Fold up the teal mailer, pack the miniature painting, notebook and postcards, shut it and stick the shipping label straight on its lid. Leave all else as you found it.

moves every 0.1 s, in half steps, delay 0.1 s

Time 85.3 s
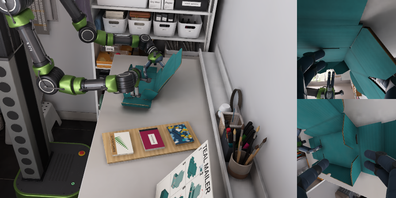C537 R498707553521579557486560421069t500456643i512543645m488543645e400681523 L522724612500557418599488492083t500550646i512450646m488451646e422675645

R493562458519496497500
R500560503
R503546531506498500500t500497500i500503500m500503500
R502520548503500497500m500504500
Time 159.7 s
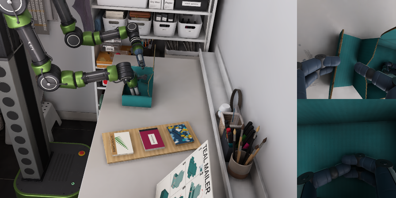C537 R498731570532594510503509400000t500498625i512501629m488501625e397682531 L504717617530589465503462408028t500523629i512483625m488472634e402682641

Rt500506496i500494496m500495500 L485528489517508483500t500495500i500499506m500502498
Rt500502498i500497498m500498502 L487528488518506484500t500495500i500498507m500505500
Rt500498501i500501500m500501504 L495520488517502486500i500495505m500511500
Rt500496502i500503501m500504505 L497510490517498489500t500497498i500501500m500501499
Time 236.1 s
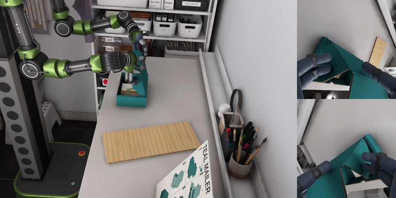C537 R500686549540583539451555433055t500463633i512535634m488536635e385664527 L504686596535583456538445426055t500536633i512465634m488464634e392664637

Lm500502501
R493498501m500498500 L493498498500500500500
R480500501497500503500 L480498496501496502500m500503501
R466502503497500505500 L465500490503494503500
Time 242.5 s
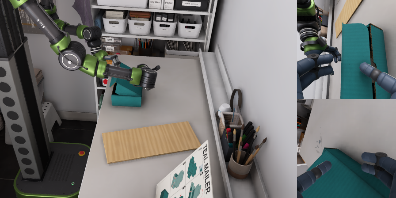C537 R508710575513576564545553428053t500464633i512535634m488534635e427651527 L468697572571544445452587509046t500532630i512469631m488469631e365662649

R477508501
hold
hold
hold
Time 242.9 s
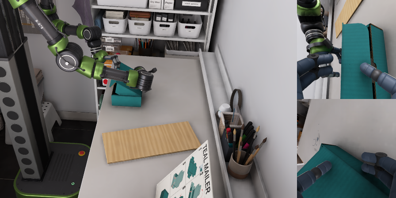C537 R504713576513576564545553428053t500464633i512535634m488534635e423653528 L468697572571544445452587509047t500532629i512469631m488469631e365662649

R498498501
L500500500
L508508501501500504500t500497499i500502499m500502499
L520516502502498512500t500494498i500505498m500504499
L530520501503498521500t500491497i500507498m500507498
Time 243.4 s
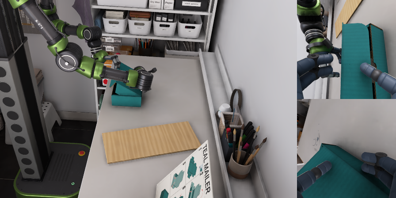C537 R504713576513576564545553428053t500464633i512535634m488534635e423653528 L468698572571545446452587509046t500532629i512469631m488469630e365662649

L534520500506498532500t500489496i500509497m500509497
L536520499508500543500t500491497i500508498m500508498
L533520498509500548500t500494499i500506499m500506499
R494502500 L526516499507500536500t500498502i500501503m500503501
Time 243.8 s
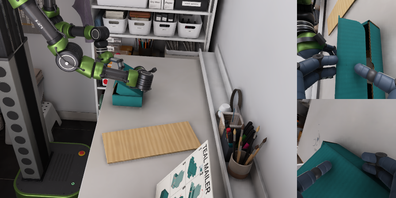C537 R505713576514576564546552428055t500464633i512535634m488537635e423652528 L473702572563558448438577511025t500521625i512480626m488477628e374664642

Rm500495499 L517510499504500520500t500501503i500495506m500500502
Rm500495499 Li500498503
Rm500495499 Lt500503502
Rm500495499 Lt500502502i500499501m500500501
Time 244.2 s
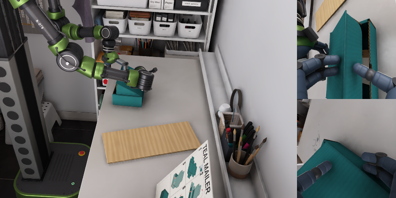C537 R505713576514576564546552428055t500464633i512535634m488537635e423652528 L476704572552569449426566513024t500520627i512480629m488479629e383664637

Lt500502502m500499501
Rm500494499
L502502499500502503500t500503501i500497500m500497500
Rm500494499 L501510502502506509500t500504501i500496500m500497500
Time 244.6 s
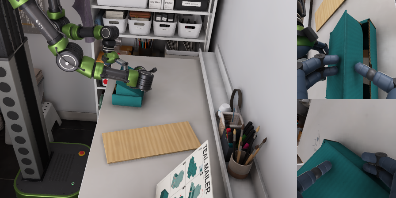C537 R505713576514576564546552428055t500464633i512535634m488537635e423653528 L475704572552569449426565513028t500523628i512479630m488478630e383664637

Rm500494499 L500516503503508513500t500504501
Rm500494499 L497514503t500502501
Lt500501501
hold
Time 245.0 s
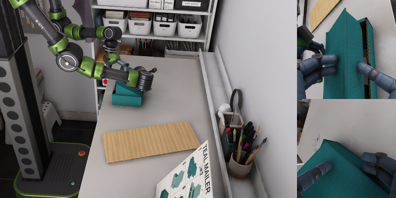C537 R505713576514576564546552428054t500464633i512535634m488535634e423653528 L475706572546573449422561517036t500528629i512475630m488474630e386664636

Lt500499500
R498498501500500500500 L498498501
Rm500495499 Lt500498500
Lm500502500
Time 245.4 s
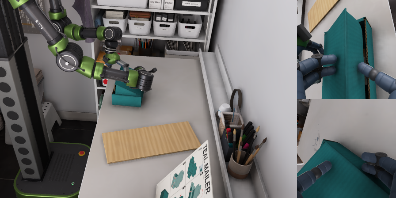C537 R505713576513576564546552428053t500464633i512535634m488535634e423653528 L475706573545573449422560517037t500528630i512475630m488474630e386664636

Lt500497500
hold
R496498501 L499504498500502500500t500496499m500502500
R493498501 L497514500500504506500
L493522501501506507500t500504499i500493500m500495500
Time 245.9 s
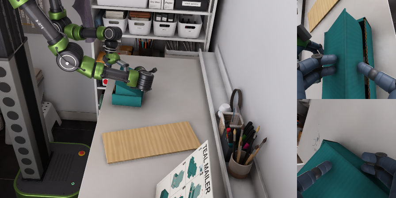C537 R505713576513576564546552428053t500464633i512535634m488534634e424652528 L475707573545573449422560518036t500528630i512475630m488474631e386664636

Rm500497499 L486526502t500505499m500494500
L479526503t500505499m500493500
L473524502t500504499
R496498501500502500500m500498500 L470524502t500502500
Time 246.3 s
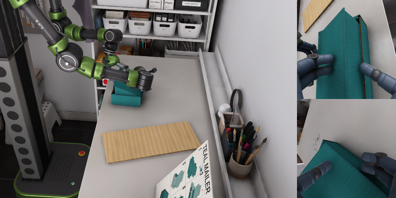C537 R505713576513576564546552428053t500464633i512535634m488533634e423653528 L473711573542575448421558520049t500533629i512469630m488465631e386664636

L467524502t500500501
Rm500502500 L473518502t500499501m500504500
L483512501m500506499
Rm500503500 Lm500507499
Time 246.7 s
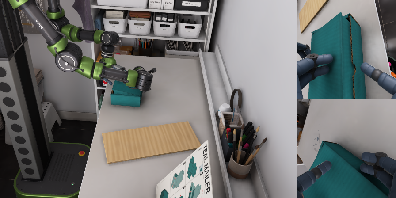C537 R504713576514576564545552428052t500464633i512535634m488533634e422653528 L468714573542574448421558520051t500533630i512468630m488462631e382664638

Lm500508499
Lm500508499
Lm500508499
Lm500508499
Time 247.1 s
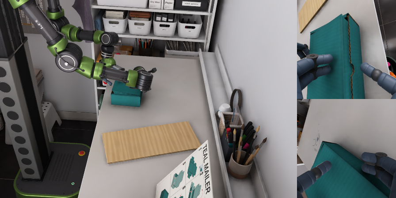C537 R504713576514576564545552428053t500464633i512535634m488535634e422653528 L468715573542575448421558520049t500533630i512468630m488466631e382664638

hold
R494498500 Lm500506499
R494496500
hold
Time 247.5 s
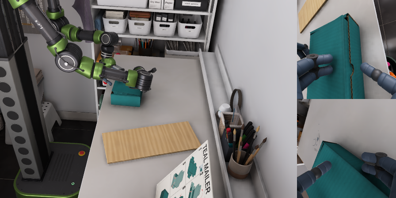C537 R504713576514576564545552428053t500464633i512535634m488535634e422653528 L468715573541575448421558520048t500533630i512468630m488469631e382664638

hold
hold
L496508501500498500500m500504499
L496514501
L494520500m500503499
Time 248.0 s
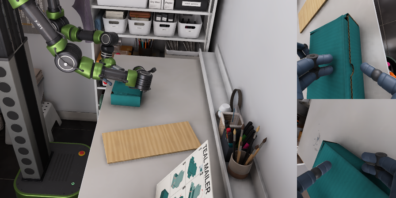C537 R504713576514576564545552428053t500464633i512535634m488535634e422653528 L468715573542575448421558519047t500533630i512468630m488469631e382664638

L496520501
L494518500m500502499
L496516501
L496512501
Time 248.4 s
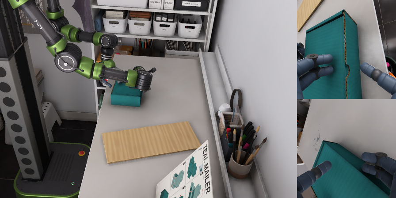C537 R504713576514576564545552428053t500464633i512535634m488535634e422653528 L467718573542575448421558519047t500533630i512468630m488470630e381664638

Lm500502500
R498500501
R498500501 Lm500503501
Rm500500501
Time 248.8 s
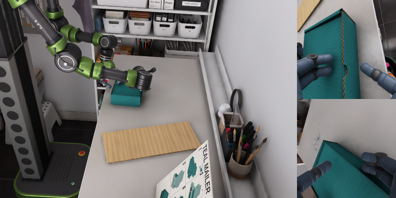C537 R504713576514576564545552428054t500464633i512535634m488535634e422653528 L467719573543574448421559519048t500533630i512468630m488467629e381664638

Lm500504502
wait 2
R509460482t500508496i500492496m500491496 L496472501t500503504i500497504m500501507
R517420462t500512496i500488496m500488496 L493438501498498504500m500501508
R510394441t500511497i500489497m500501500 L503414503495486507500m500499506
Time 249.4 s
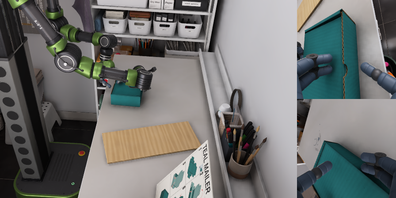C537 R505710575514576564545552428045t500468631i512531632m488531633e422653527 L467717573542575448421558519051t500535632i512466632m488467634e380664638

R493400430499502498500i500494499 L516412507492470512500m500498500
R482428405489520491500t500502499i500499499m500496498 L547426515487440524500m500498498
R487456383482538479500t500504498i500498499m500489496 L575438523480414535500
R512480372480542467500t500502500i500498500m500496497 L588446530476398546500
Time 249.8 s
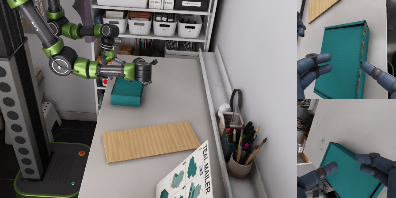C537 R505694561520577560542548423032t500476629i512523630m488529632e417656524 L472703575546576454414551497054t500536634i512465634m488466635e382664638

R541492373485532460500t500500501i500500501m500498499 L585448535474394553500
R564500375486522456500t500503499i500497499m500497499 L573446540474396562500
R571502371484516456500t500500501i500499500m500497500 L561444540472400569500
R566500365481514456500t500502499i500498500m500499500 L547436539470406576500
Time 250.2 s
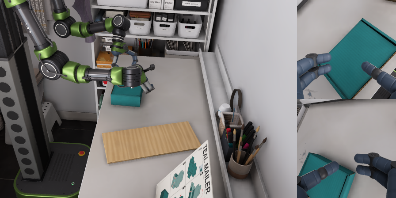C537 R513693538548574547536532412026t500479629i512521630m488523630e408659520 L486694582543586471424517438054t500536634i512465634m488465635e394663634

R555496361476514457500t500499501i500500501m500499501 L534426537468410580500
R545492359475514458500 L521412534466416587500
R536490357473514460500 L513406531468426585500
R529490355472512461500t500499500m500499500 L507430520477450562500
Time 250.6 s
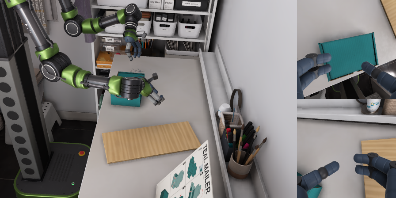C537 R523692514569564533534511407025t500479630i512521631m488522631e411657514 L492681587513594469469474409054t500536634i512465634m488465635e407661633

R522490353470510462500 L502462512486476533500
R515488351466510463500
R505488349465510465500 L496498501498498501500
R495486349464510467500
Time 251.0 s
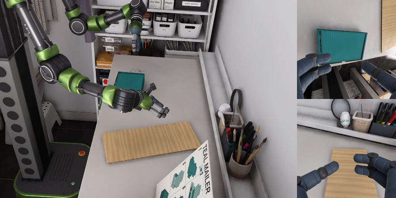C537 R528691487584551518528487405026t500478629i512521631m488521631e412655507 L492674589499592462490462408054t500536634i512465634m488465635e414659635

R486486351463508469500
R476486352460506471500
R468488354458506473500
R460488355456506477500
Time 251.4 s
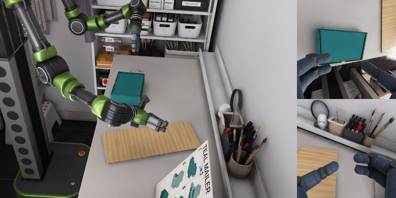C537 R526688461593536504520461410026t500478629i512521631m488521631e412653499 L492675589499593462490462408054t500536634i512465634m488465635e413659635

R452486357455504478500
R442488361453502479500
R433488363453502482500
R424492368451502486500
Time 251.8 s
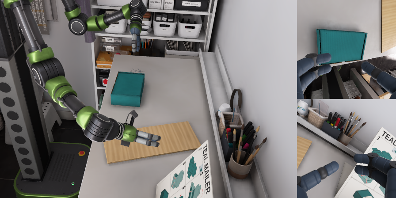C537 R518686435597523495511436424026t500478629i512521631m488521631e410651491 L492675589499593462490462408054t500536634i512465634m488465635e413659635

R418492373450500488500
R407494379448498492500
R401496384448498494500
R392500389449496499500
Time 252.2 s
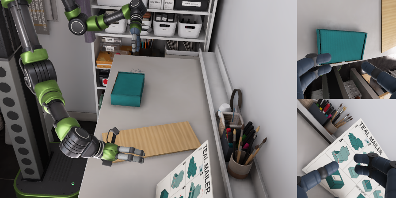C537 R503685412599513490506416446026t500478629i512521631m488521631e406648482 L492675589499593462490462408054t500536634i512465634m488465635e413659635

R388502396450496500500
R382504401450494503500
R375508409450494506500
R371510416451492510500
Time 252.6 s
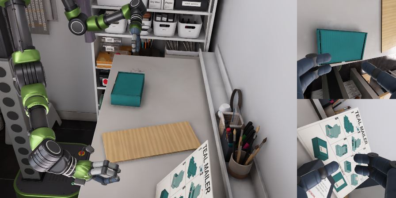C537 R484686394599510490507404474026t500478629i512521631m488521631e400645475 L492675589499593462490462408054t500536634i512465634m488465635e413659635

R374512426455492512500
R410508450468494509500
R452504478
hold
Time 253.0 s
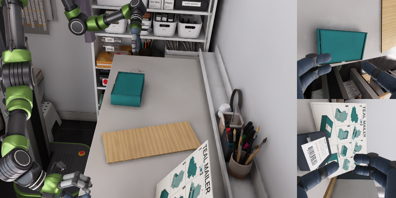C537 R465688382599513492513401498026t500478629i512521631m488521631e393642468 L492675589499593462490462408054t500536634i512465634m488465635e413659635

hold
R500496503
hold
hold
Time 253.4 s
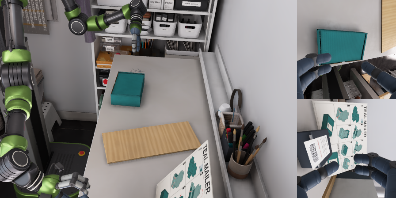C537 R465688382599514492514401499026t500478629i512521631m488521631e392642468 L492675589499593462490462408054t500536634i512465634m488465635e413659635

R497496503
R498494504 L497498503
hold
hold
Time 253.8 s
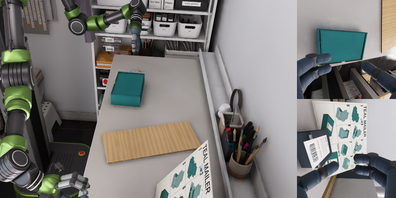C537 R464688382599514491514401499026t500478629i512521631m488521631e392642468 L492675589499593462490462408054t500536634i512465634m488465635e413659635

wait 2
R497498503 L497500503
R497506503e502504496 L497508503e502508499
R497520503e502520496 L497522503e502522499
R497540503e502534493 L497540503e502538499
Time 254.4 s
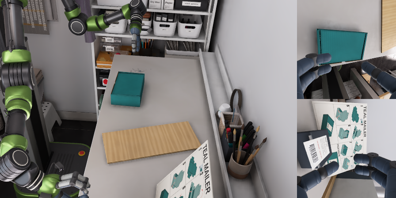C537 R465688382599514492514401499026t500478629i512521631m488521631e392642468 L492675589499593462490462408054t500536634i512465634m488465635e413659635

R498554501e502542493 L497556503e500548500
R498556501e502544493 L498558501e500552500
R498552501e502546496 L498554501e502550499
R497548503e502548496 L498550501e502550499
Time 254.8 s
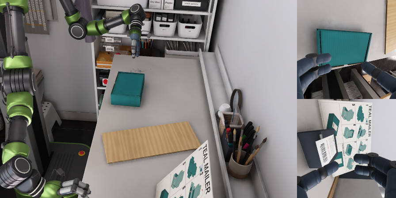C537 R465697382599514492514401499026t500478629i512521631m488521631e392649467 L492684589499593462490462408054t500536634i512465634m488465635e413666635

R497548503e502548496 L497548503e502550499
R497548503e502548496 L497548503e502550499
R498546504e502548499 L497546503e503550500
R500538503e500550500 L497542503e504548499
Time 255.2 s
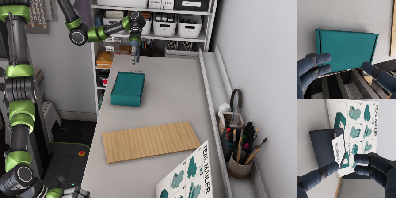C537 R464706382599514492514401499026t500478629i512521631m488521631e392657467 L492692589499593462490462408054t500536634i512465634m488465635e413675635

R500526503e501546502 L497528503e507542499
hold
L500502503
hold
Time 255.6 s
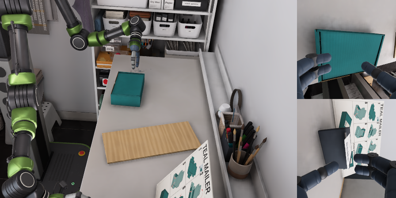C537 R465712382599514492514401499026t500478629i512521631m488521631e392665468 L492698589499593462490462408054t500536634i512465634m488465635e413682635

hold
R497498503
hold
R507498502t500501500i500499500m500499500
R524500500t500504498i500497499m500497499
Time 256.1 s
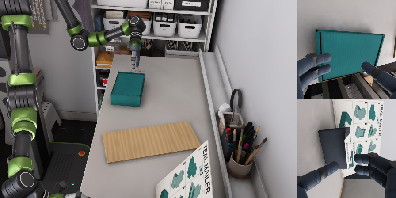C537 R465712382599514491514401499026t500478629i512521631m488521631e392666468 L492698589499593462490462408054t500536634i512465634m488465635e413682635

R540502500500498500500t500505500i500495500m500495500
R547502499i500495500m500495500
R543502501t500500501i500499500m500499500
R537500500t500504498i500497499m500497499
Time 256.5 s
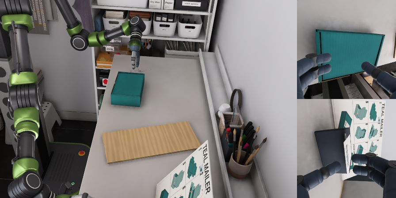C537 R470712382599514492514401499018t500482629i512517631m488517631e395663466 L492698589499593462490462408054t500536634i512465634m488465635e413682635

R524498500t500501500i500499500m500499500
R511496501t500504498i500497499m500497499
Rt500499501i500501500m500501500
Rt500500501i500500501m500500501
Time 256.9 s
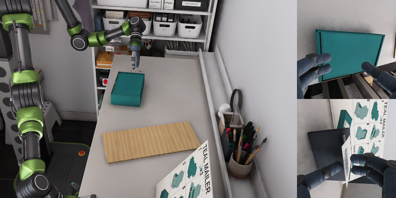C537 R476713381599514492514401499013t500484628i512515630m488515630e398660464 L492698589499593462490462408054t500536634i512465634m488465635e413682635

Rt500503502i500496501m500496501
Rt500504501
Rt500505500i500495500m500495500
Rt500506500i500495500m500495500
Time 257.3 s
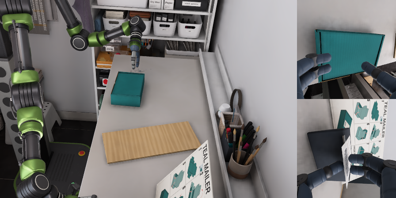C537 R476713381599514492514401499007t500487630i512511631m488512631e398660464 L492698589499593462490462408054t500536634i512465634m488465635e413682635

Rt500505500i500495500m500495500
Rt500505500i500495500m500495500
Rt500502499i500499499m500499499
Rt500504496i500497497m500497497
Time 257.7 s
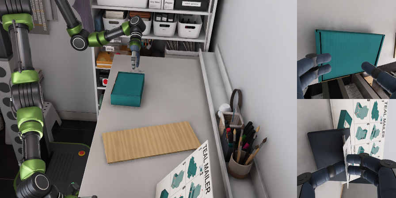C537 R476713381599514492514401499000t500492630i512508632m488508631e398660464 L492698589499593462490462408054t500536634i512465634m488465635e413682635

Rt500507494i500495496m500495496
Rt500508494i500494496
Rt500507495m500494497
Ri500494497
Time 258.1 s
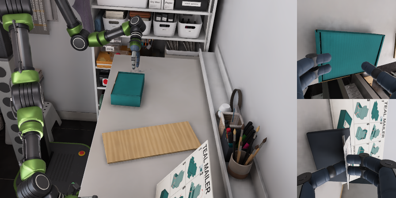C537 R476713381599514492514401499000t500493629i512507630m488507630e398660464 L492698589499593462490462408054t500536634i512465634m488465635e413682635

Rt500506496
hold
R493492504
R485480505
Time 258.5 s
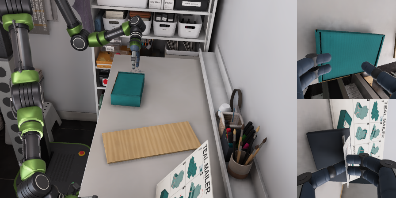C537 R476713381599514492514401499000t500493628i512507630m488507630e398660463 L492698589499593462490462408054t500536634i512465634m488465635e413682635

R475464505500500503500
R463446506501500507500t500507496i500494497
R457430505500500513500
R454426505500500516500
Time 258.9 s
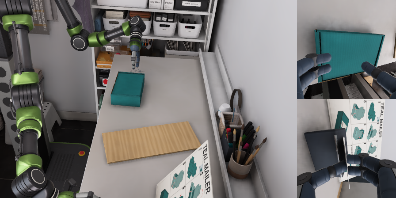C537 R472707381598517492517401498000t500494628i512506630m488507630e396663467 L492698589499593462490462408054t500536634i512465634m488465635e413683635

R463438506502500514500
R477462504
hold
hold
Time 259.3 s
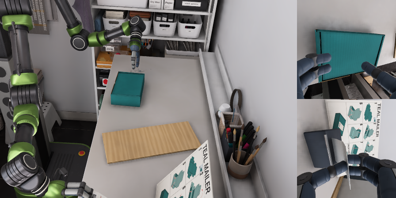C537 R466698382597524492524403498000t500494628i512507630m488507630e394666469 L492698589499593462490462408054t500536634i512465634m488465635e413682635

hold
hold
R473478521499500508500 L508512503
R454464545499500514500 L521524506501500502500
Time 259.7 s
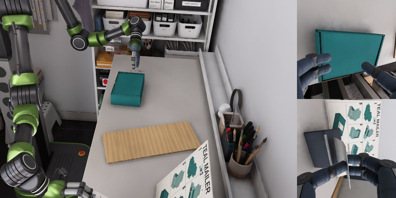C537 R466697382597524492524403498000t500494628i512507630m488507630e393666469 L492698589499593462490462408054t500536634i512465634m488465635e413682635

R464462578500500513500 L529534507
R494474607501500507500 L531534508
R522484628t500505497 L521524506
R533490637501498502500
